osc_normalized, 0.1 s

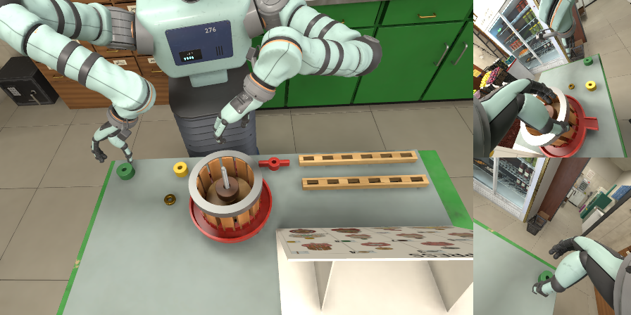R 431 -259 157, 22 -6 -97, -28 -96 0, 61, tips 13 3 105, 20 76 105, 5 76 105. L 467 42 221, -15 -8 -99, -47 88 -1, 50, tips 13 -9 105, 20 -71 105, 5 -71 105. Base. Camera 892 25 686, -60 2 -80, 15 98 -8

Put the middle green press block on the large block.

[-0.070, -0.040, -0.073, -0.008, -0.018, -0.194, -0.50, 0.000, 0.000, 0.000, 0.000, 0.000, 0.000, 0.000, 0.000, 0.000, -0.095, 0.134, -0.041, 0.030, -0.054, -0.137, -0.31, 0.000, 0.000, 0.000, 0.000, 0.000, 0.000, 0.000, 0.000, 0.000, 0.000, 0.000, 0.000]
